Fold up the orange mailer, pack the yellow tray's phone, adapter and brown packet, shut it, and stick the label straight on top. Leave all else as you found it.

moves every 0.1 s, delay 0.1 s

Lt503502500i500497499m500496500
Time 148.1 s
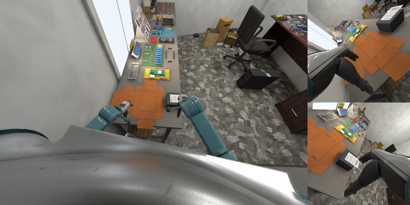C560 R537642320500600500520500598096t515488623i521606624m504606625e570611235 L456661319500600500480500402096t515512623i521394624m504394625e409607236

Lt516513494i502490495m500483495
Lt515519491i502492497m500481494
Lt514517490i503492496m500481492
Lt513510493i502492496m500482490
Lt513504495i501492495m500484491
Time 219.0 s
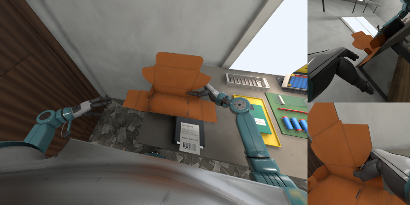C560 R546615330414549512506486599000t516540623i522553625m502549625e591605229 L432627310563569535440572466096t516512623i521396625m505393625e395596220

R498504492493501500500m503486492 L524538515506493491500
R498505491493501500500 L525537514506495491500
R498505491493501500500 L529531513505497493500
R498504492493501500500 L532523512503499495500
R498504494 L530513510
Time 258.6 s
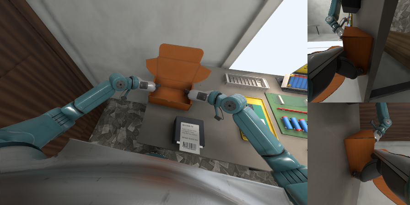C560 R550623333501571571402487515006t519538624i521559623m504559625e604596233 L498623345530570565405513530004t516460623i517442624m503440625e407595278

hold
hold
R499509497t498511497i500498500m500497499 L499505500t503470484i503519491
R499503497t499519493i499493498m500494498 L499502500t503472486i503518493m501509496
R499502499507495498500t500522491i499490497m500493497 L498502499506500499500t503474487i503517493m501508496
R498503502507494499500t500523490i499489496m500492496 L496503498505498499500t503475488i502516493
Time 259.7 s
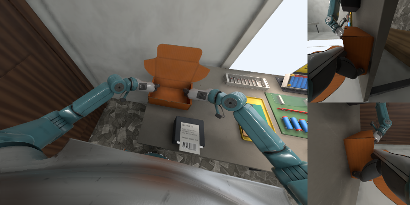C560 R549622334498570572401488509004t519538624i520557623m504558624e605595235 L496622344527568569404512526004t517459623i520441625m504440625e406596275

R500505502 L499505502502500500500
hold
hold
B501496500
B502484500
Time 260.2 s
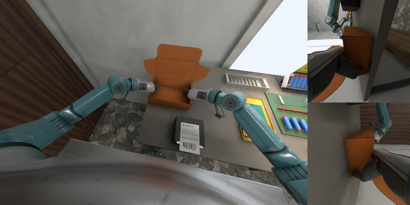C560 R549622334498570572401488509004t519539624i520557623m504558624e605595236 L496622344527568569404512526004t517460623i520441625m505440625e406597275

B504468500
B506456499
Rt498523490m501493497 B507453499
L501505500 B506460500
B504473500
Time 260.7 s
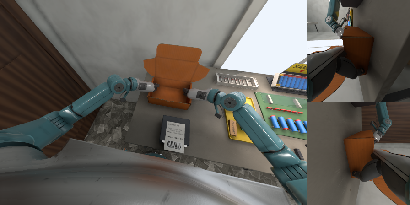C560 R549622334498570572401488509004t519539624i520558623m504558625e604595236 L496622345527567569404512526004t517460623i520441625m505440625e405596275

hold
hold
Lt502478490i500514494m500507497
hold
hold
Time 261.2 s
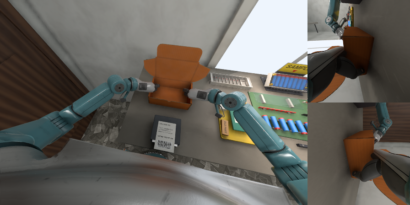C560 R550622334498569572401488509004t519539624i520558624m505558625e605595236 L497622344527567569404513526004t517460623i520441625m504440625e406597275

hold
R500500501500500500500t499516494i500493498m500495498 L500500501500500500500t502484494i500510497m500505498
R500499501t499505498i500498499m500498499 L500499501t500495498i500503499m500502499
Rt500499500i500500499m500501500 Lt500501500i500499500m500499500
R499497499t500498500i500501500 L500498500t500501500i500499500m500499500
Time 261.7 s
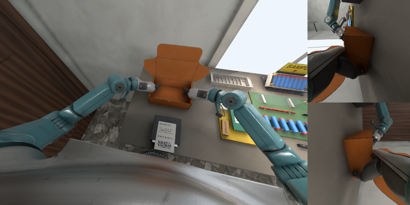C560 R550622334499571570401488510005t518539624i520559624m505559625e605594236 L496621344526568568404512525005t517460624i520441625m504440625e406596274

R500491499t500498500i500502500m500502500 L500492500t500502500i500498500m500498500
R500483500t500498500i500502500m500502500 L500485500t500502500i500498500m500498500
R500470500t499492500i500507501m500506500 L500476500t500509500i500493500m500494500
R503462498499500500500t498486500i500514501m500511500 L498468500499500500500t499515500i500488500m500489500
R520467489492500500500t498482500i500519501m500516500 L489461499491499500500t498518500i501484500m500485500
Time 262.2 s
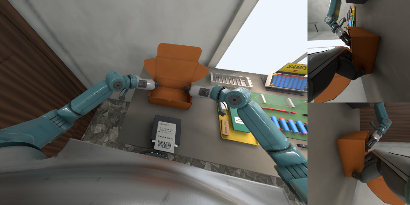C560 R549614334498570572401488509013t518534624i520562624m505562625e606593237 L496615344527567569404512525014t517465624i520437625m504436625e405595276

R538479478484501500500t498481500i500520500m500518500 L479460497483498501500i501489500m500490500
R550491471480501500500t499481500i501519500m499518500 L470468495476497501500t499508500i501496500
R553500468478501500500t499481500i501517500m499518500 L465478495472497501500
R554504468477501500500t500486500i500512500m500513500 L462483496470497501500
R555505468476502500500t500492500i500505500m500507500 L461484496469497501500
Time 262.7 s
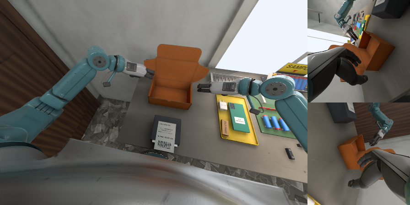C560 R568605322499586551401491513069t515506624i521592625m504589625e619579233 L484598341524586545403518517046t515483624i521423625m504422625e399585284

R556505469477502500500i500499500 L461484495469496502500
R556505468477502500500i500498500 L464486496471497502500
R555505468477501500500 L477491498481498501500
R551506470478501500500
R533504481485501500500
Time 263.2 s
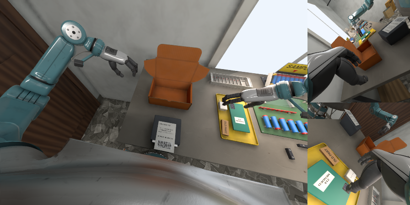C560 R597608304500599513402498518083t515498624i521595625m504596625e627568227 L467591337521598501402521502046t515484624i521423625m504422625e394575288

R513502493
R502501499
L500500500
hold
hold
hold
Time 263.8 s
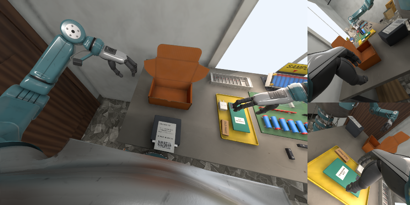C560 R606609299500600500402500519083t515498624i521595625m504596625e627566228 L466591337521598500402521502046t515484624i521423625m504422625e394575288

R500501499
hold
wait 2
R500515500
R500528499
R499529499
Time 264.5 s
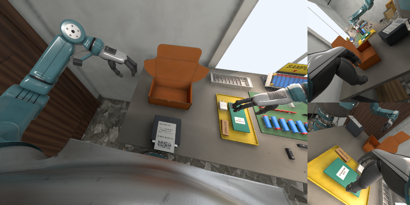C560 R606611298500600500402500519083t515498624i521595625m504596625e627567228 L466591337521598500402521502046t515484624i521423625m504422625e394575288

R500520500
R500515500
R500513500
R500508500
hold
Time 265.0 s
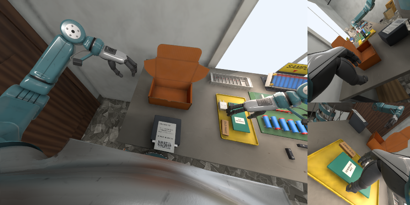C560 R606622298500600500402500519083t515498624i521595625m504596625e625571227 L466591337521598500402521502046t515484624i521423625m504422625e394575288

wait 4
R500499500
hold
hold
hold
Rt500507500i500494500m500495500
Rt500511500m500489500
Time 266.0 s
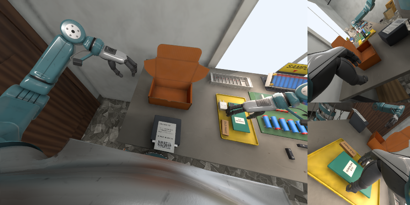C560 R606622298500600500402500519083t515498624i521595625m504596625e625571227 L466591337521598500402521502046t515484624i521423625m504422625e394575288

Rt500506500i500494500
Rt500499500i500494500m500499500
Rt500506501i500496501m500499500
Rt500516500i500493500m500497499
Rt501524499i500489500m500494499
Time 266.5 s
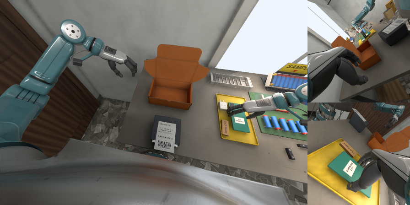C560 R606622298500600500402500519072t515502624i521588625m504589626e625571227 L466591337521598500402521502046t515484624i521423625m504422625e394575288

Rt501524498i500486500m500492499
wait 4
R500498500
R500493500
R500487500
R500483500
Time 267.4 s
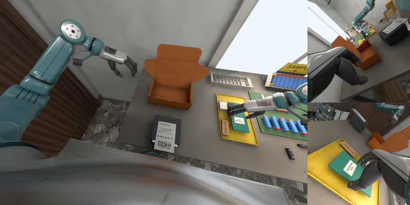C560 R606621298500600500402500519069t515506624i521589626m504589625e625571227 L466591337521598500402521502046t515484624i521423625m504422625e394575288

R500476500
R500468500
R500471500
R500484500
hold
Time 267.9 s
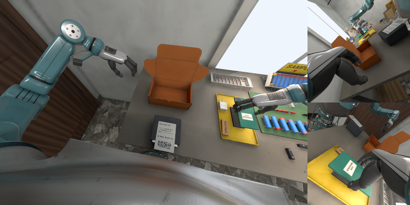C560 R606609298500600500402500519069t515506624i521589626m504589625e627566227 L466591337521598500402521502046t515484624i521423625m504422625e394575288

hold
hold
R491495494498513500500
R483490489495525500500
R480488492495531500500
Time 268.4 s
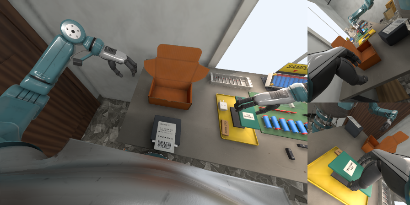C560 R604607297500600499403500525069t515506624i521589626m504589625e628565225 L466591337521598500402521502046t515484624i521423625m504422625e394575287

R480490501496532500500
R482491512497532499500
R483491521497531499500
R483492527498531499500
R481493531498532498500
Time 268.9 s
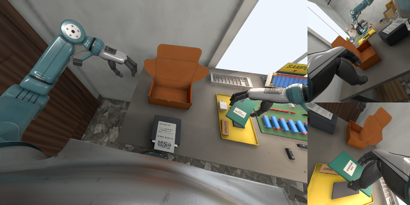C560 R595602299499600492432506573069t515506624i521589626m504589625e630560219 L466591337521598500402521502046t515484624i521423625m504422625e394575288

R473494531498531498500
R463494530499529498500
R453496525500523498500
R445498519501517498500
R441500515502513499500
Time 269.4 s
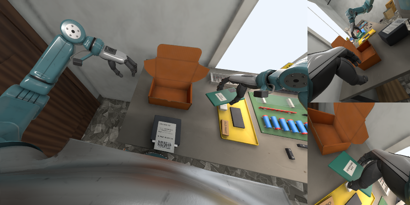C560 R578600314498599490477510597068t515506624i521589626m504589625e622571238 L466591337521598500402521502046t515484624i521423625m504422625e394575288

R441500514502512499500
R441500514501512499500
R441500514501512499500
R441500514501512499500
R441502514501512499500
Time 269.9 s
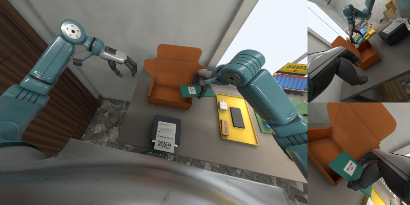C560 R547600322499600492501508600068t515506624i521589626m504589625e601581262 L466591337521598500402521502046t515484624i521423625m504422625e394575288

R444509513502511499500
R451520511503509499500e461501519
R470536506503505499500e483503505
R488546502504502500500e498510492
R498542499503501500500
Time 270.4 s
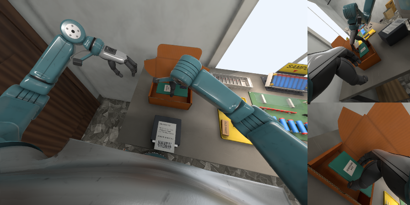C560 R521608328500600496518504598069t516506624i521589626m504589625e579583274 L466591337521598500402521502046t515484624i521423625m504422625e394575288

R501530499502500500500
R501521500
R501516500501500500500
R501509499501500500500
hold
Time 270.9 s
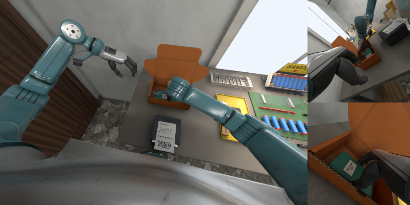C560 R521624328500600499519501598069t515506624i521589626m504589625e579588269 L466591337521598500402521502046t515484624i521423625m504422625e394575288

R500500500
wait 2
Rt501511500i499493500m500496500
Rt500501500i500499500m500499500
Rt500499500i500501500m500501500
Rt500499500i500502500m500502500
Rt500499500i500503500m500503500
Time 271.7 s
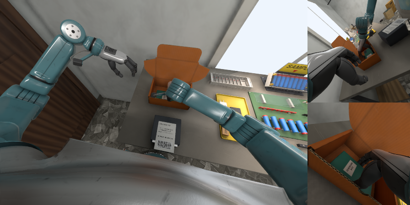C560 R521625328500600500519500598071t516503624i521590625m504590625e580589268 L466591337521598500402521502046t515484624i521423625m504422625e394575288

Rt500498500i500503500m500503500
Rt500494500i500504500m500506500
Rm500504500
Rt499495500
hold
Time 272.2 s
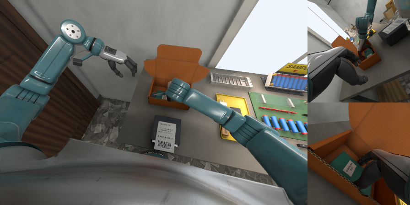C560 R521625328500600500519500598082t516498624i521595626m504596625e580589268 L466591337521598500402521502046t515484624i521423625m504422625e394575288

R500496500t499500500m500499500
R500489500t500501500
R500477500t500505501i500497500m500498500
R501465500t501511501i500493501m500496500
R510459497500497500500t500501500i500501500m500501500e512484509
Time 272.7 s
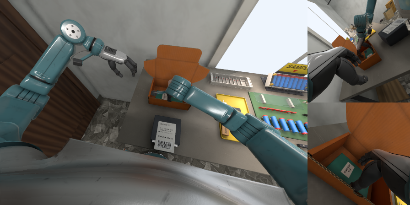C560 R521620328500600500519500598082t515498625i521594626m504595625e580587270 L466591337521598500402521502046t515484624i521423625m504422625e394575288

R528459493500492500500t500497499m500502500e531481501
R546469488500488500500m500502500e549484486
R557484485500485500500e559487469
R563495484499483500500e563487456
R565499484499482500500e561482449
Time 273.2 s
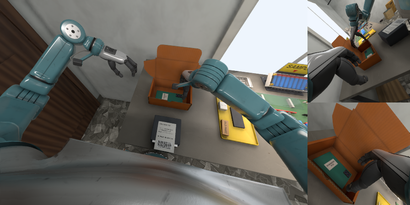C560 R538603324500600501503499600082t515498624i521595626m504595625e598579266 L466591337521598500402521502046t515484624i521423625m504422625e394575288

R563501482500480500500e555476444
R561502481500477500500
R554503481499473500500
R542505483499469500500
R531506485500466500500
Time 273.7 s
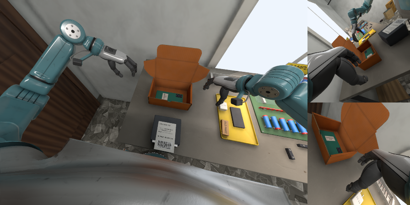C560 R570603315500600500464500593082t515498624i521595626m504595625e625566237 L466591337521598500402521502046t515484624i521423625m504422625e394575288

R525507487500465500500
R523507491500465500500
R522507496500465500500
R521507504500465500500
R522506512500464500500
